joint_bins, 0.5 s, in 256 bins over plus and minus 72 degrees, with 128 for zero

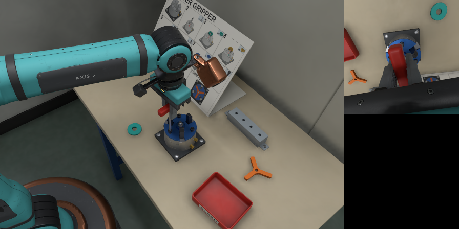R joints 4 -10 106 0 84 -19, 551 -33 179, 0 -1 -100, -26 96 -1, 17. Camera 324 -507 840, 27 55 -79, 90 -44 0

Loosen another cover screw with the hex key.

128 128 128 128 128 23 1
